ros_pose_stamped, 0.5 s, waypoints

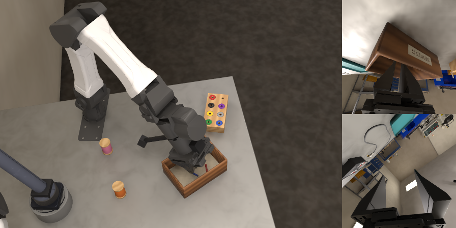R 270 -327 127, 95 27 -14, -18 87 46, 75. L 358 96 31, 44 -23 -87, 47 88 1, 15. Camera 417 -472 1009, -10 60 -79, 100 5 -8
right_pose: {position: {x: 0.2698, y: -0.3275, z: 0.1271}, orientation: {x: 0.079, y: 0.752, z: 0.245, w: 0.607}}
right_gripper: {position: 0.0750}
left_pose: {position: {x: 0.3577, y: 0.0958, z: 0.0306}, orientation: {x: 0.236, y: 0.937, z: -0.059, w: 0.251}}
left_gripper: {position: 0.0146}

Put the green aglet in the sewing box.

left_pose: {position: {x: 0.3554, y: 0.1017, z: 0.0446}, orientation: {x: 0.236, y: 0.937, z: -0.059, w: 0.251}}
left_gripper: {position: 0.0144}
